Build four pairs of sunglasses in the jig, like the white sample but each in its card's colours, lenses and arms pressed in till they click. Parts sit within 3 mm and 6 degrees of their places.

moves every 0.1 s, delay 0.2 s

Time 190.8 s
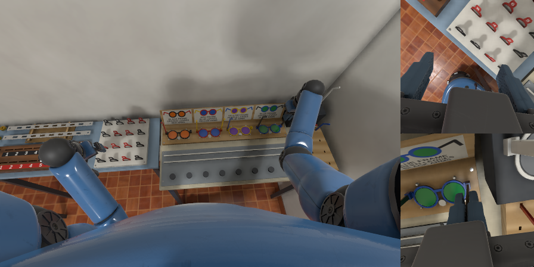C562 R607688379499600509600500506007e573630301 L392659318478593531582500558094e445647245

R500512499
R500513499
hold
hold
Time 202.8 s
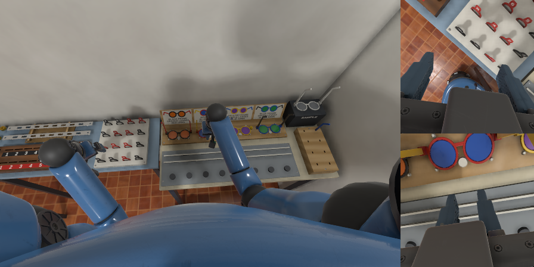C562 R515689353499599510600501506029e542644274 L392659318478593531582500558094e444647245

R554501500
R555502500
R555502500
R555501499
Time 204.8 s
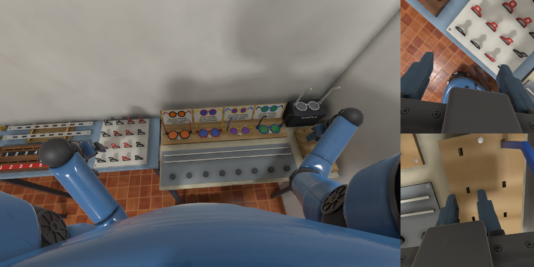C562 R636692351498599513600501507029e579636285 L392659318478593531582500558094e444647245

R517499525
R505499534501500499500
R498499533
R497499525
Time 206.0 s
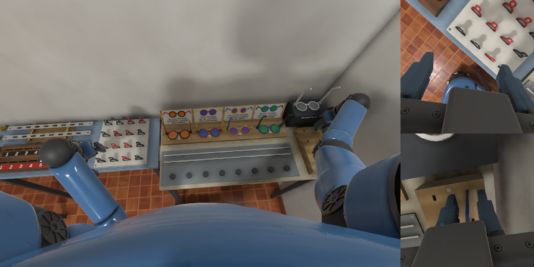C562 R647691368499599513600500507029e594619302 L392659318478593531582500558094e444647245

hold
hold
R500498500
R500492500
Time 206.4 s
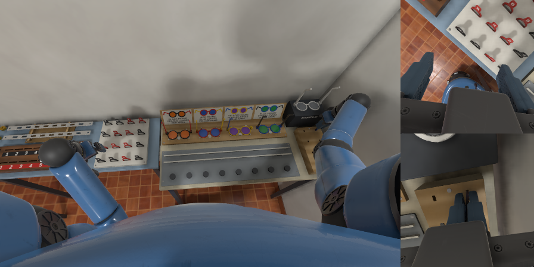C562 R647691368499599513600500507007e594619302 L392659318478593531582500558094e444647245

R500486499
R500480499
R500477499
R500479499
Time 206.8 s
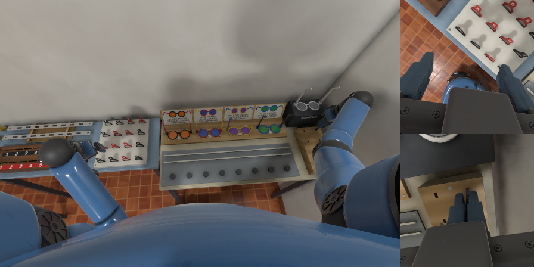C562 R647686368499599514600500507007e594620301 L392659318478593531582500558094e444647245

R498485499
R488492499
R475497498
R462500497
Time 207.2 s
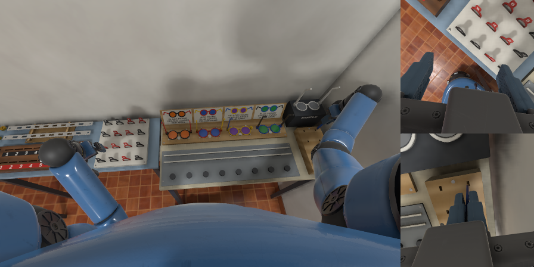C562 R646679368499599513600500507007e593621301 L392659318478593531582500558094e444647245

R454500496499500500500
R450500496
R449500496
R449500495499500501500
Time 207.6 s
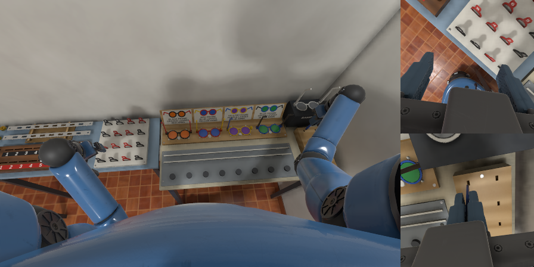C562 R629679366500599513600499507007e583629296 L392659318478593531582500558094e444647245

R450500494
R450500494
R450500494
R450500493499500500500
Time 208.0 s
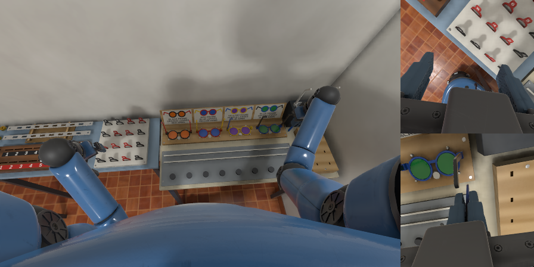C562 R606679364499599512600500507007e571637290 L392659318478593531582500558094e444647245

R449500493
R450500494
R453500496499500501500
R461500502
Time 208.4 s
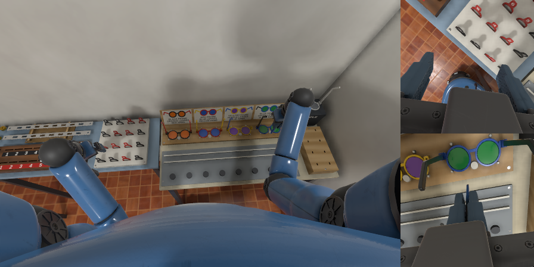C562 R584679362500599511600499506007e561642283 L392659318478593531582500558094e445647245

R470500509
R482499522
R492499532499500500500
R496500531
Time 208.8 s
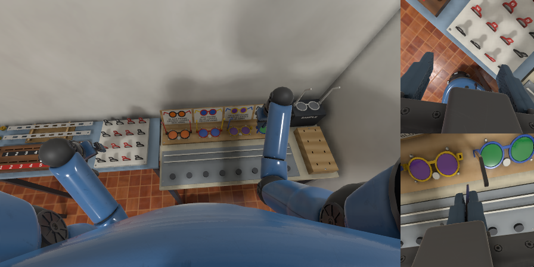C562 R568679364500599510600500506007e555643281 L392659318478593531582500558094e445647245

R498500522
R500499511
hold
hold
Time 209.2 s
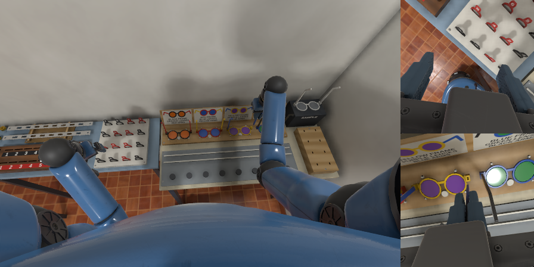C562 R566679375500600509600500506007e556638292 L392659318478593531582500558094e444647244

R500500499
R500502500
R500509501
R500515502
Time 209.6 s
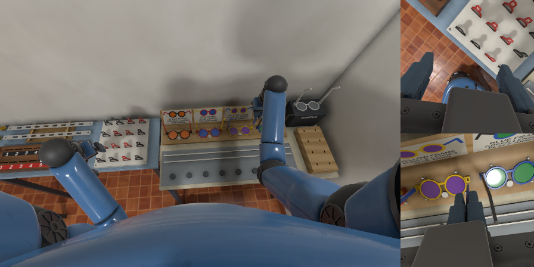C562 R567679376500600510600500506007e556638293 L392659318478593531582500558094e445647245

R500516501
R500513500
hold
R500501499
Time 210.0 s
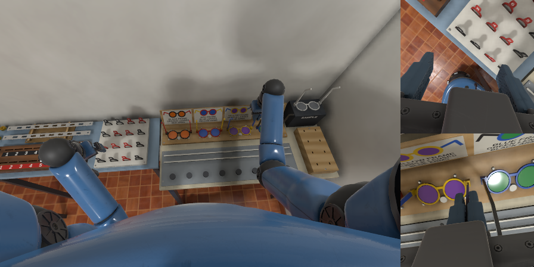C562 R567685376500600509600500506007e556638293 L392659318478593531582500558094e445647245

hold
hold
R501500501
R501501501
R500504500
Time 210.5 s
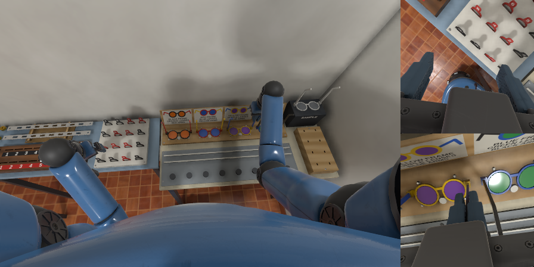C562 R567686376500600509600500506007e556638292 L392659318478593531582500558094e445647245

R500506500
hold
hold
hold
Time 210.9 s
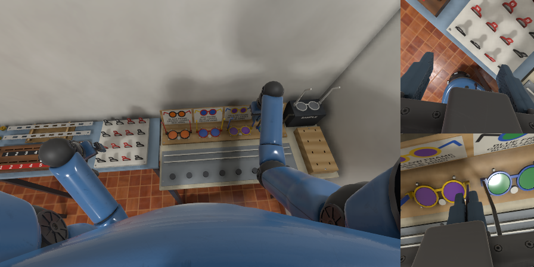C562 R567687377500600510600500506007e556638293 L392659318478593531582500558094e445647245

R500493499
R500483499
R500480500
R500483500
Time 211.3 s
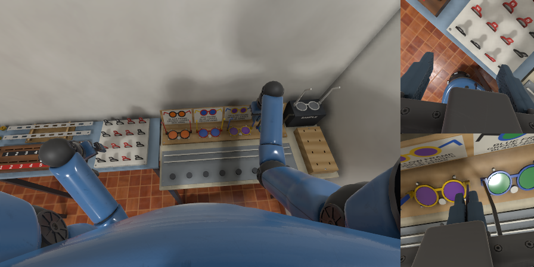C562 R567685376500600509600500506007e556638292 L392659318478593531582500558094e445647245

hold
R500497500
hold
hold
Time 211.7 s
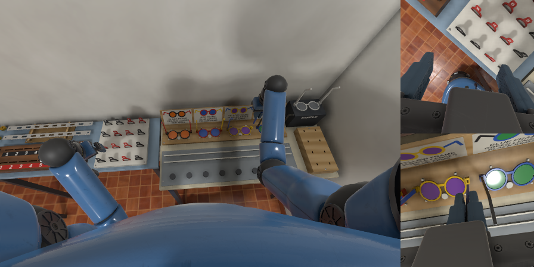C562 R567679376500600510600500506007e556638294 L392659318478593531582500558094e445647245

R500507500
R499515500
R499516499
R500513499
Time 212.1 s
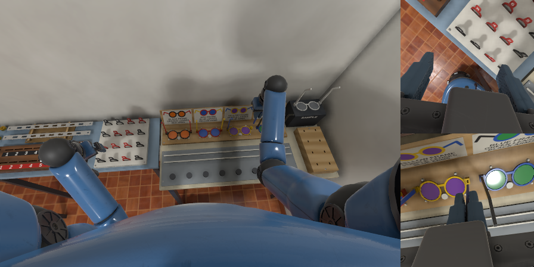C562 R567680376500600509600500506007e556638293 L392659318478593531582500558094e444647245

hold
R500502500
R500500500
hold
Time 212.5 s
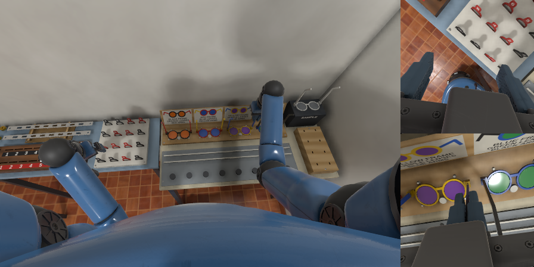C562 R567686376500600509600500506007e556638292 L392659318478593531582500558094e445647245

R500500500
R500503500
R500506500
R500505500
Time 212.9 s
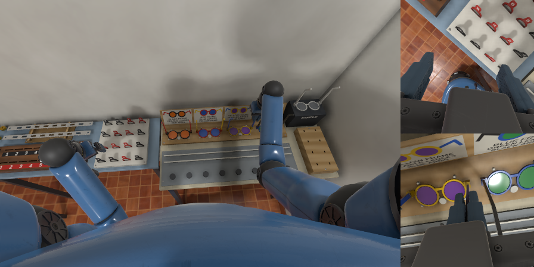C562 R567686376500600509600500506007e556638292 L392659318478593531582500558094e445647245

hold
hold
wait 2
R500504499
R500508499
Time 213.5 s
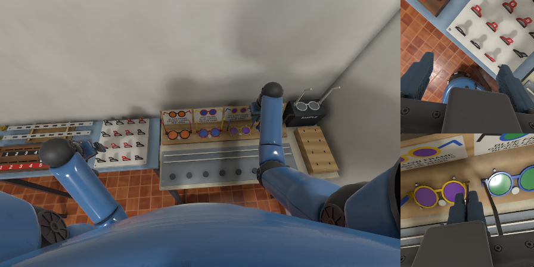C562 R567688376500600509600500506007e556638292 L392659318478593531582500558094e445647245

R500508499
R500510499
hold
hold
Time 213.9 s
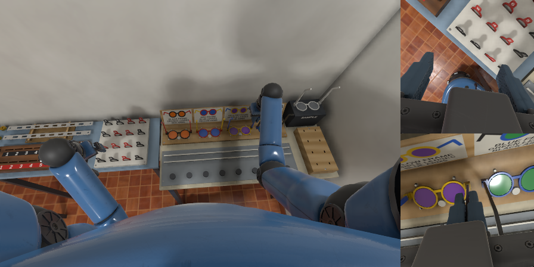C561 R567689377500600510600500506007e556638293 L392659318478593531582500558094e445647245

R500511499
hold
R500510499
R500505499
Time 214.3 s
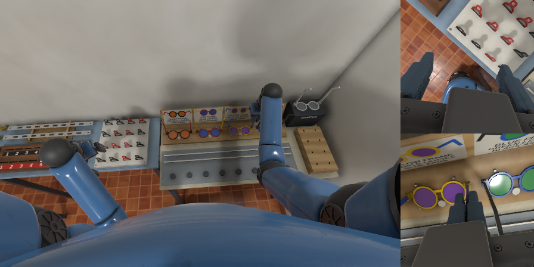C561 R567689377500600510600500506007e556638293 L392659318478593531582500558094e445647246

R500501500499500500510
R500500500499500500507
hold
hold
hold
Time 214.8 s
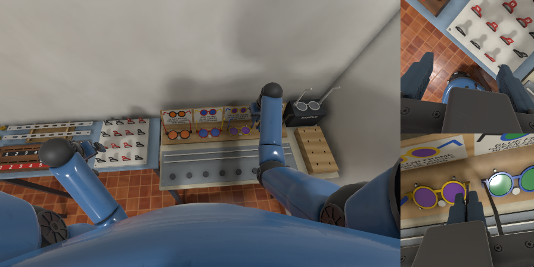C562 R567688376500600509600500506007e556638292 L392659318478593531582500558094e444647245

hold
R500500499
R501499490
R502499479
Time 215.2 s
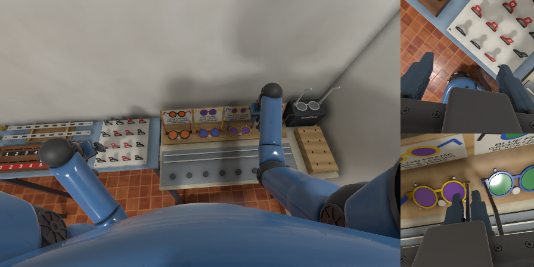C562 R567688376500600509600500506014e556638292 L392659318478593531582500558094e445647245

R503499464
R503498453500500500525
R504494448
R504491448
